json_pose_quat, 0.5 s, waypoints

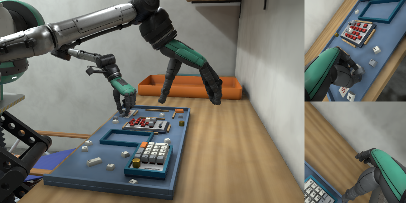R 606 -249 195, 0 0 -100, 100 0 0, 96, tips 15 -12 123, 21 106 124, 4 106 125, -13 107 122, -28 104 102. L 429 179 28, 0 0 -100, -77 64 0, 3, tips 15 -34 125, 15 -61 126, 6 -43 74, -10 -40 66, -21 -39 60. Base. Camera 498 -825 347, 4 96 -27, 100 -5 -1
{"right": {"position": [0.606, -0.249, 0.195], "rotation": [0.000, -0.707, -0.707, 0.000], "gripper": 0.096, "thumb": [0.015, -0.012, 0.123], "index": [0.021, 0.106, 0.124], "middle": [0.004, 0.106, 0.125], "ring": [-0.013, 0.107, 0.122], "little": [-0.028, 0.104, 0.102]}, "left": {"position": [0.429, 0.179, 0.028], "rotation": [0.002, -0.424, 0.906, 0.001], "gripper": 0.003, "thumb": [0.015, -0.034, 0.125], "index": [0.015, -0.061, 0.126], "middle": [0.006, -0.043, 0.074], "ring": [-0.010, -0.040, 0.066], "little": [-0.021, -0.039, 0.060]}, "base": [0.000, 0.000, 0.000]}

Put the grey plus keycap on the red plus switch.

{"left": {"position": [0.431, 0.173, 0.034], "rotation": [0.002, -0.406, 0.914, 0.002], "gripper": 0.000, "thumb": [0.016, -0.048, 0.119], "index": [0.017, -0.048, 0.121], "middle": [0.006, -0.044, 0.070], "ring": [-0.010, -0.040, 0.061], "little": [-0.020, -0.040, 0.055]}}
